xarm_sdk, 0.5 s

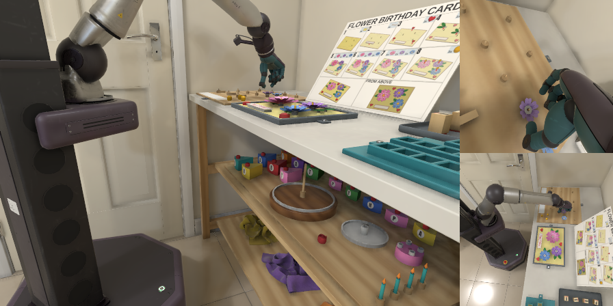R 612 -279 822, 0 0 -100, 100 -7 0, 32, tips 16 14 108, 15 80 110, 6 44 74, -10 40 66, -21 39 60. Base. Camera -352 -697 901, 81 50 -31, 52 -85 0
arm.set_servo_cartesian([611.6, -278.9, 821.7, 179.9, -0.2, 85.9])
arm.set_gripper_position(288)
arm.move_thumb(15.7, 14.1, 108.2)
arm.move_index(15.4, 79.7, 109.5)
arm.move_middle(6.4, 43.5, 74.5)
arm.move_ring(-9.6, 40.0, 66.0)
arm.move_little(-21.2, 39.2, 59.8)
base.move(0.0, 0.0, 0.0)

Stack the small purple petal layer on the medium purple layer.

arm.set_servo_cartesian([612.5, -277.9, 802.5, 179.9, -0.2, 85.9])
arm.set_gripper_position(246)
arm.move_thumb(15.7, 17.6, 108.2)
arm.move_index(15.6, 77.1, 109.6)
arm.move_middle(6.4, 43.5, 70.7)
arm.move_ring(-9.6, 40.2, 63.5)
arm.move_little(-21.2, 39.2, 57.4)
base.move(-0.2, 0.2, 0.0)
